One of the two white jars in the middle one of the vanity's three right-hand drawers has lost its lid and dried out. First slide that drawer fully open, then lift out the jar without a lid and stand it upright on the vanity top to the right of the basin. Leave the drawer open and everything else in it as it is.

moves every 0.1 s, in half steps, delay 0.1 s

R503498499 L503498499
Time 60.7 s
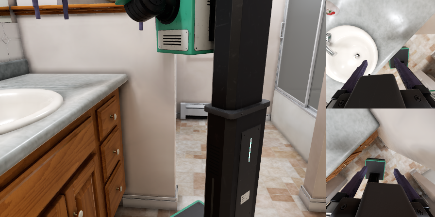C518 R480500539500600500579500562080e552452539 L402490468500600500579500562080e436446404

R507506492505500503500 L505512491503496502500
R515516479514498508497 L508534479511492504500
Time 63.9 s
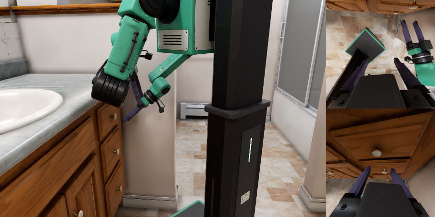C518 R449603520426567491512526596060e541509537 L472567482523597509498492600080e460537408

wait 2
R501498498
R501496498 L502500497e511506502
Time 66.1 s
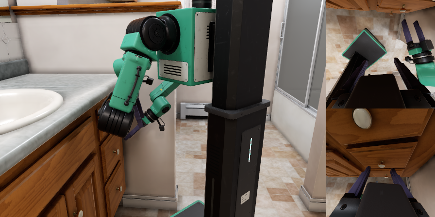C518 R449627520426567491512526596060e540532536 L472592482523597509498492600080e462560408

R501536498e499538502 L501538498e501542503
R503530499e501534505 L501528498e500544504
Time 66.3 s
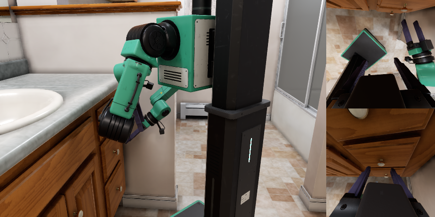C518 R449633520426567491512526596060e540538537 L472597482523597509498492600080e462567408

R501514498e502520504 L503514499e499530506
hold
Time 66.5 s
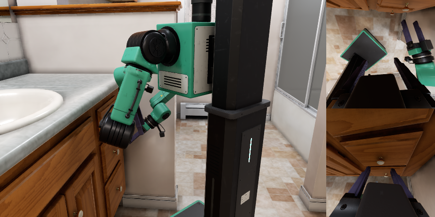C518 R449635520426567491512526596060e541541537 L472599482523597509498492600080e462570408

hold
hold
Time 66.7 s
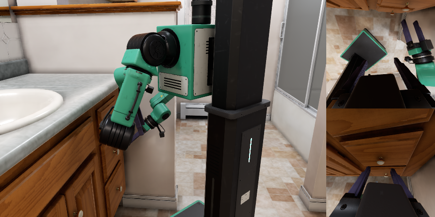C518 R449634520426567491512526596060e541541537 L472599482523597509498492600080e462570409

hold
R480516498502500501496
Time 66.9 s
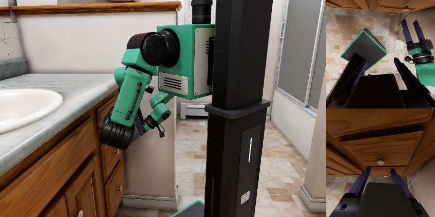C518 R449634520426567491512526596060e541541537 L472599482523597509498492600080e462570408

R461532496502500501492
R448542493
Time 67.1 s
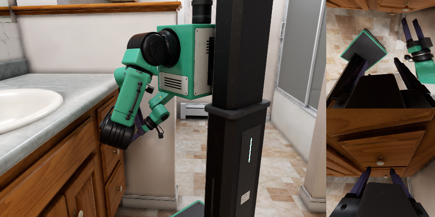C518 R446637520426566492512525596052e539542536 L473599482523597509498492600080e462570408

R447544495501500498500
R454536496
